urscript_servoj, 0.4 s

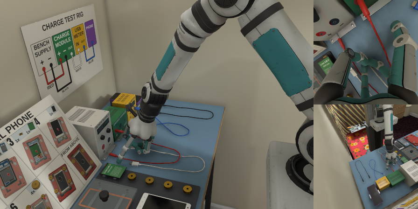R joints 23 35 111 34 17 122, 625 -181 20, 34 2 -94, -94 -7 -34, 2, tips 0 -2 128, 89 -29 145, 10 8 131, -10 8 131, -89 -29 145. Torso joints 647. Base. Camera 272 520 647, 30 -81 -50, -94 -33 -4
servoj([0.3927, 0.6094, 1.9456, 0.5955, 0.2939, 2.1233])
rq_move(252)
set_thumb([0.000, -0.002, 0.128])
set_index([0.089, -0.029, 0.145])
set_middle([0.010, 0.008, 0.131])
set_ring([-0.010, 0.008, 0.131])
set_little([-0.089, -0.029, 0.145])
set_torso([0.647])
set_base([0.000, 0.000, 0.0000])

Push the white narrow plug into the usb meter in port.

servoj([0.3956, 0.5325, 1.9547, 0.5062, 0.3541, 2.2194])
rq_move(255)
set_thumb([0.000, 0.002, 0.126])
set_index([0.089, -0.029, 0.146])
set_middle([0.003, 0.004, 0.126])
set_ring([-0.003, 0.004, 0.127])
set_base([0.000, 0.000, 0.0002])
